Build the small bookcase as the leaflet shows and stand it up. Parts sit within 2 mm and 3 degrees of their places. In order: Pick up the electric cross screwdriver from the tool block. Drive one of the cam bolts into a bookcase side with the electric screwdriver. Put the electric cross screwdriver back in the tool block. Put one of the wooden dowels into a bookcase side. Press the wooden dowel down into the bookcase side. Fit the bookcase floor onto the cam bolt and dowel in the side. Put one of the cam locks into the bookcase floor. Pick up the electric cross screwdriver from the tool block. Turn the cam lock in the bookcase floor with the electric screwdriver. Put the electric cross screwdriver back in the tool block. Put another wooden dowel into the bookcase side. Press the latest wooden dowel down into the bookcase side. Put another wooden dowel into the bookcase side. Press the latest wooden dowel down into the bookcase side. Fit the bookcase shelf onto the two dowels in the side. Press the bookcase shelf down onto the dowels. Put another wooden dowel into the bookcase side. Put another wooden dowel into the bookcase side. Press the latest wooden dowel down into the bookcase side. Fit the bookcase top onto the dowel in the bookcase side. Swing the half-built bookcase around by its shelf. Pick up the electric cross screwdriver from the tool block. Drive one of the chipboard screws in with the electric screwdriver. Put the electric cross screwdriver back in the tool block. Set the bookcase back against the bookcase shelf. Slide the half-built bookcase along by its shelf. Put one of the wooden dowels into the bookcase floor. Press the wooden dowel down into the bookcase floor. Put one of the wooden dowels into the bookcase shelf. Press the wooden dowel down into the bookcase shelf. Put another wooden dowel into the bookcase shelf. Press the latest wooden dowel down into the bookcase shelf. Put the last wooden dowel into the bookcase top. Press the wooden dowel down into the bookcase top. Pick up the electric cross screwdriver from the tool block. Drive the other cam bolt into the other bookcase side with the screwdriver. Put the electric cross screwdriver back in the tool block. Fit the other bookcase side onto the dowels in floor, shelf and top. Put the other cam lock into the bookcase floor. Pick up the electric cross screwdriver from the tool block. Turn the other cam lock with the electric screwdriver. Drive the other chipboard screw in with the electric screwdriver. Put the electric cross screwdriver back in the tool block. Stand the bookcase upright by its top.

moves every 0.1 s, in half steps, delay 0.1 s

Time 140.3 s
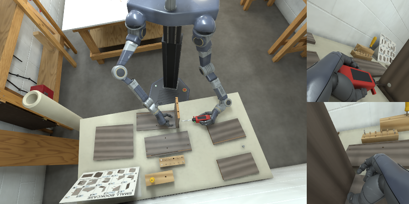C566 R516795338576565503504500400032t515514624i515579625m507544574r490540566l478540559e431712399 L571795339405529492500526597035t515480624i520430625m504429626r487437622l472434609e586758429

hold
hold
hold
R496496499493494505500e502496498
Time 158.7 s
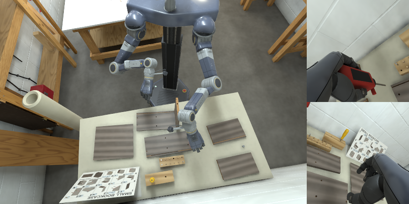C566 R476743360493596471478471407033t516514625i515579625m507544574r490540566l478540559e417736420 L541740282518598504474501597035t514480624i520430625m503430625r487438622l472434609e571712362

B544494481
R498500502 B548493480
B549493479
B547493479
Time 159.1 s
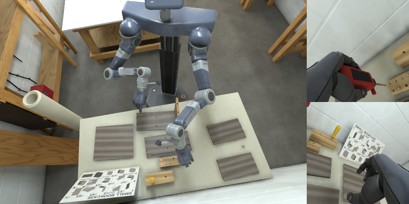C566 R462744343492596473472472408033t516514625i515579625m507544574r490540566l478540559e406736406 L522741261518598503480500598035t514480624i520430625m503430625r487438622l472434609e557712339

B544493480
B539494483
B533496486
B524497489
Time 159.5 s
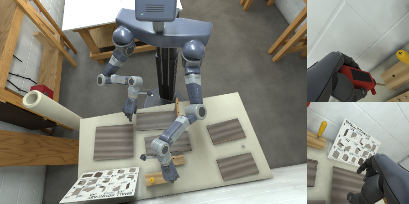C566 R448744329490596473467472410033t516514625i515579625m507544574r490540566l478540559e397736396 L503741244519598502485500599035t514480624i520430625m503430625r487438622l472434609e544712321

B514498493
hold
hold
hold
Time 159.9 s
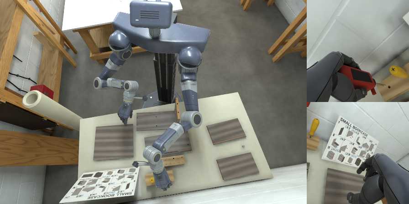C566 R444744326490596473466472411033t516514625i515579625m507544574r490540566l478540559e395736394 L498741239519598502487500599035t514480624i520430625m503430625r487438622l472434609e541712317

hold
hold
Lt505451479r502504498
hold
